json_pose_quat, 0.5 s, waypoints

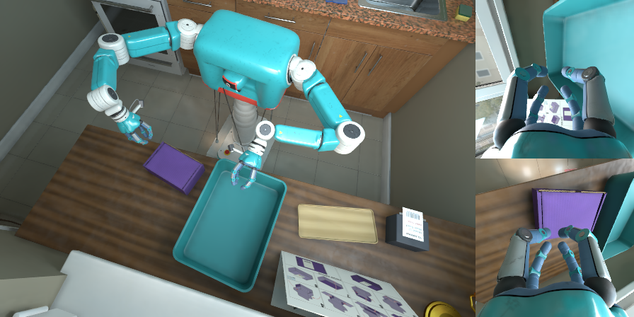R 558 -196 190, 1 38 -93, 73 63 27, 20, tips 0 -17 123, 17 0 123, 0 17 123, -17 0 123. L 570 223 189, 91 -4 -41, -32 -70 -64, 34, tips 0 24 123, 23 0 123, 0 -24 123, -24 0 123. Base. Camera 812 324 991, -38 -17 -91, -43 90 1
{"right": {"position": [0.558, -0.196, 0.190], "rotation": [0.070, -0.394, -0.899, -0.178], "gripper": 0.020, "thumb": [0.000, -0.017, 0.123], "index": [0.017, 0.000, 0.123], "middle": [0.000, 0.017, 0.123], "ring": [-0.017, 0.000, 0.123]}, "left": {"position": [0.570, 0.223, 0.189], "rotation": [0.195, -0.768, 0.336, -0.508], "gripper": 0.034, "thumb": [0.000, 0.024, 0.123], "index": [0.023, 0.000, 0.123], "middle": [0.000, -0.024, 0.123], "ring": [-0.024, 0.000, 0.123]}, "base": [0.000, 0.000, 0.000]}

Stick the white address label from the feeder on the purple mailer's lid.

{"right": {"position": [0.558, -0.196, 0.189], "middle": [0.000, 0.016, 0.123]}, "left": {"position": [0.554, 0.402, 0.181], "rotation": [0.224, -0.776, 0.300, -0.508], "middle": [0.000, -0.023, 0.123]}}
